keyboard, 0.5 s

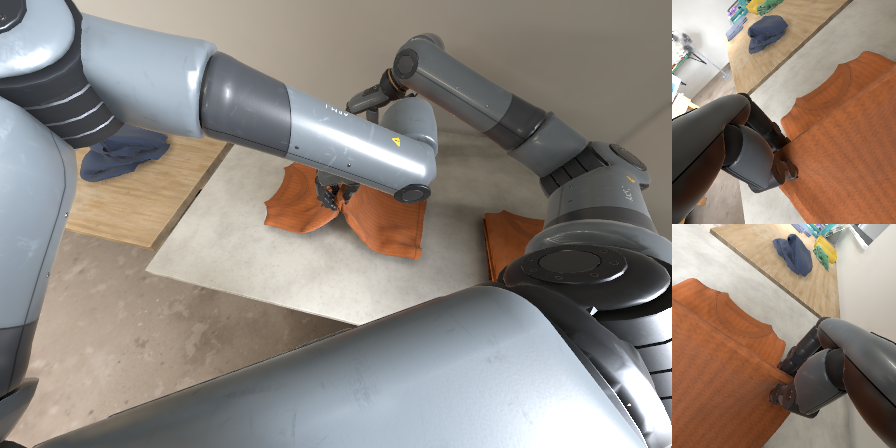R 62 392 525, -2 100 0, -96 -1 29, 3, tips 16 31 124, 24 49 125, 6 51 125, -13 49 122. L 5 392 318, 0 100 0, 96 0 -30, 3, tips 15 -31 124, 24 -50 125, 6 -52 125, -13 -49 122. Base. Head -18 58. Camera 552, 0 85 53, 100 0 0

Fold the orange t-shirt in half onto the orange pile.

R> r49 x3 L> a1 r48 x3
